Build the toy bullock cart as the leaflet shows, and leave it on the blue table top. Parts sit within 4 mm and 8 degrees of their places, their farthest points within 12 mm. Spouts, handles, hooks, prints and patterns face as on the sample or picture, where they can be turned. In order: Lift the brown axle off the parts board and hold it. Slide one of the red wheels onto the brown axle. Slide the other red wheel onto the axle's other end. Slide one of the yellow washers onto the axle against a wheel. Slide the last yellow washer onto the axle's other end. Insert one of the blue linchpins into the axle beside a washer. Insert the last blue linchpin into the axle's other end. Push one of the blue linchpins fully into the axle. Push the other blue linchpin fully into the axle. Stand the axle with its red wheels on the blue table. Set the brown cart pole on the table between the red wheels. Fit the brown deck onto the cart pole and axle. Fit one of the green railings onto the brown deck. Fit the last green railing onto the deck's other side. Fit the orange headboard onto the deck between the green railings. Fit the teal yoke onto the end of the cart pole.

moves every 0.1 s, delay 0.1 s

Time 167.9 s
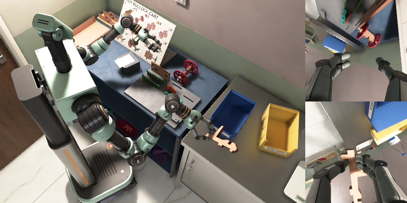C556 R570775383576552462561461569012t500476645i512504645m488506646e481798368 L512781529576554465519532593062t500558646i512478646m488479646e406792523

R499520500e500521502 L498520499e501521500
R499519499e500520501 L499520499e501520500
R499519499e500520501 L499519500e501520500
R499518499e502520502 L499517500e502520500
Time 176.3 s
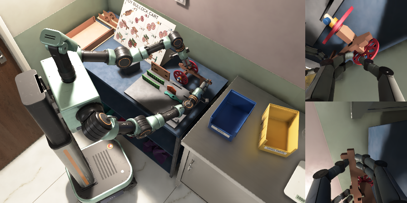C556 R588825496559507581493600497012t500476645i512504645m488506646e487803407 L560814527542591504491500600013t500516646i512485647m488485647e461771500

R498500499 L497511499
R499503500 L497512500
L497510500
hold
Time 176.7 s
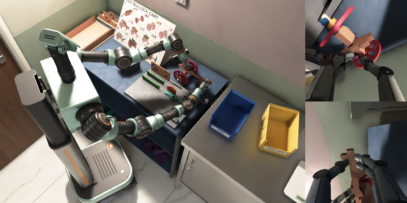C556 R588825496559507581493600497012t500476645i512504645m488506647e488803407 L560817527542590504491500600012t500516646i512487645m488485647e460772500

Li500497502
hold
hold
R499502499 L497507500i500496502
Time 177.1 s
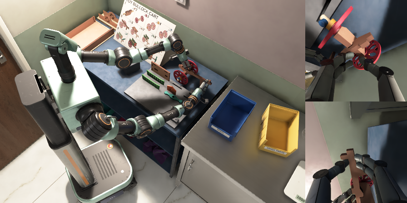C556 R588826496559507581493600496012t500476645i512504645m488506647e488803407 L560817527542590504491500600012t500516646i512487646m488485647e460772500

R499506499 L497511500
R499509499 L496514500
R499509500 L496515499
L496515499i500496502
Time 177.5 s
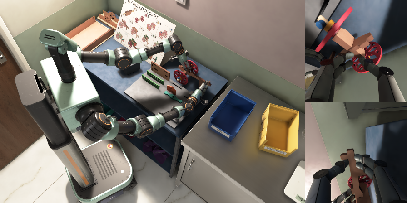C556 R588829496559507581493600497012t500476645i512504645m488506647e489802407 L560820527543590504491500600012t500516646i512487646m488485647e460773500

R499500499 L496514499i500495503
L495514500
Li500493504
hold
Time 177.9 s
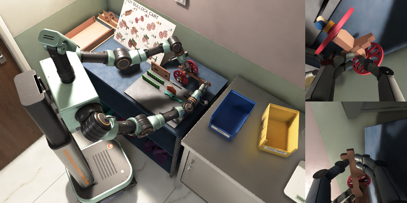C556 R587830496559507581493600497012t500476645i512504645m488506647e489801408 L560821527544590504491500600012t500516646i512488645m488485647e460773500

Li500492505
Rt500515495i500489494m500488494 L495512501i500491505
R500500500t500505498i500496498m500496498 L495506501
Rt500499500i500501500m500501500 L495499501i500490505
R499500499t500498500i500502500m500502500 L496489500
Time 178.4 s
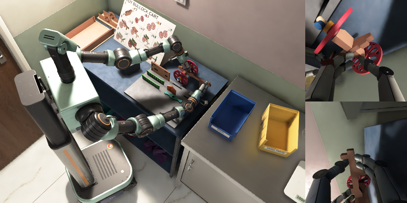C556 R588830496559507581493600497013t500475645i512504645m488507647e490801408 L560820527543590503491500600013t500516646i512486647m488485647e460773500

R498499498t500497500i500503500m500503500 L496480499500500500500
Rt500497500i500504500m500505500 L494471500500499495500i500501499
R497497498t500494500i500516501m500514500 L489469502499498491500i500505497
R498496498t500493500i500516501m500514500 L483469504499497488500i500506497
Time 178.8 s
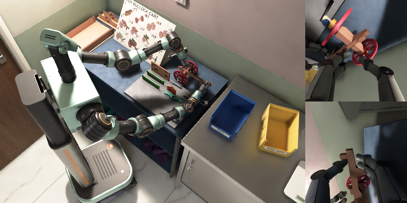C556 R588831496559507581493600497021t500471645i512508645m488511647e489802407 L558812528546589503490501599016t500516646i512480649m488485647e459776499

R498496499i500513501m500511500 L478470506499496486500
R498496499t500498501 L473471506499496485500
R498496499t500501501 L467469505499496484500
R498495499t500502500 L463468504499496483500
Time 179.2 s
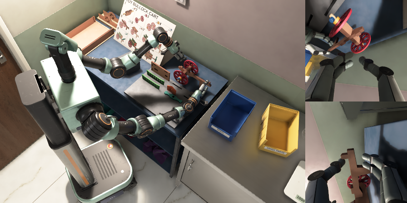C556 R588830496559507581493600497041t500465646i512523646m488523647e489802407 L547797530566575506484506599013t500516646i512485647m488485647e447795497

R497495498t500503500i500501500 L459468503498496483500
R495495496498500501500t500503500 L460472502498496484500
R492495491497500502500t500504500 L465477500499497487500
R490493486496500503500t500505500 L469481498499497489500
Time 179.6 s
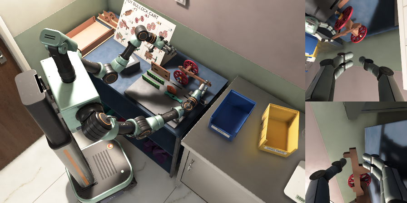C556 R586828495559509581492600495038t500468645i512523646m488524647e487804406 L532786532580560508481512597013t500516646i512485647m488485647e437804498

R491486483495500499500t500506500 L475485498499497490500
R493473482496499492500 L482490498499498492500
R495461483496497487500 L490495498500499495500
R498454484496496485500 L497498499500500498500
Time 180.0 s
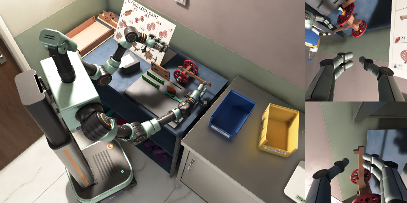C556 R583820488558510581498599489032t500474645i512524646m488524647e481810401 L523780531587549510480516597013t500516646i512485647m488485647e427811500

R499450484496497485500
R498448484496497484500
R496449484496496485500
R495450483496496485500
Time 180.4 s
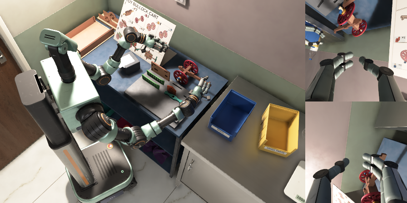C556 R583799481556503583521596482032t500475645i512524646m488524647e481812396 L523780531587548510480516597013t500516646i512485647m488485647e425811500

R494451482497497486500
R492454482497497487500
R491464485498498490500
R492474489498498492500
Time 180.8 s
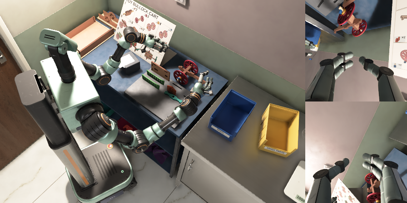C556 R580779474552497585540589478032t500475645i512524646m488524647e484812390 L523780531587548510480516597013t500516646i512485647m488485647e425811500

R495487494499499495500
R498494497
hold
hold
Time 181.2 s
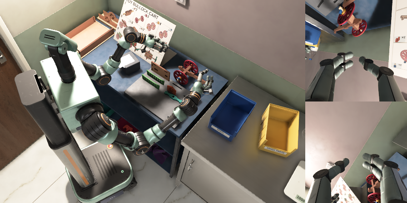C556 R578774471551495586546586478032t500475645i512524646m488524647e485811387 L523780531587548510480516597013t500516646i512485647m488485647e425811500

hold
hold
hold
R499500500
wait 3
R499496499 L499496499
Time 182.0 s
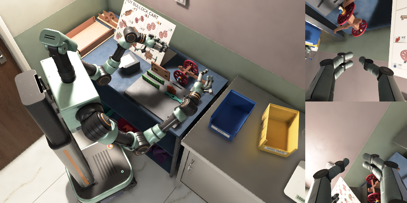C556 R578774471551495586546586478032t500475645i512524646m488524647e485811387 L523780531587548510480516597013t500516646i512485647m488485647e425811500

R499489499e502490500 L499490499e501490500
R499481500e501481501 L499481500e501481500
R498474500e502476501 L499475500e502476501
R498472499e503476501 L498472500e504476502
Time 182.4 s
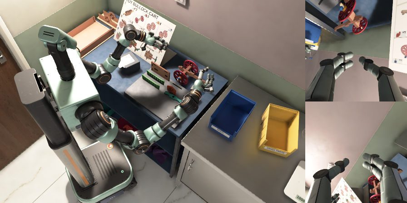C556 R579769472551495586546586478032t500475645i512524646m488524647e486808387 L523775531587548510480516597013t500516646i512485647m488485647e426807500

R499476499e502478501 L499477499e502478501
R500478500e502478501 L499478499e501479500
R499482500e500479501 L499482500e499480499
R498488500e499483500 L499488500e497485498
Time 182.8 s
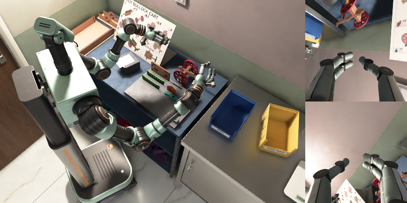C556 R579758471551495586546586478032t500475645i512524646m488524647e486796387 L523764531587548510480516597013t500516646i512485647m488485647e426796500

hold
R499499499
hold
hold
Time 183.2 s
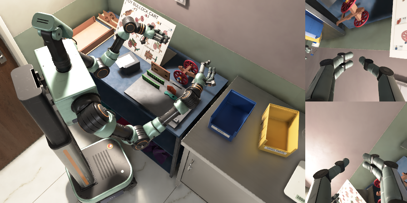C556 R578757471551495586546586478032t500475645i512524646m488524647e485794387 L523763531587548510480516597013t500516646i512485647m488485647e425794500

hold
B499502503
B498507514
B495514529
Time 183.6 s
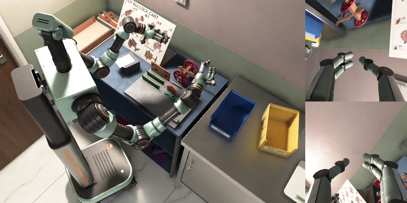C556 R578757473550495586546586478032t500475645i512524646m488524647e485794387 L522763532587548511479516596013t500516646i512485647m488485647e425794500

B493521544
B490527555
B489531563
B487534570
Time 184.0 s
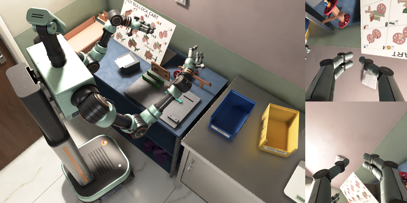C556 R561757504538495593548586485032t500475645i512524646m488524647e482794403 L497763555584548523466516593013t500516646i512485647m488485647e408794508

B487535573
B487533570
B488530565
B490527557
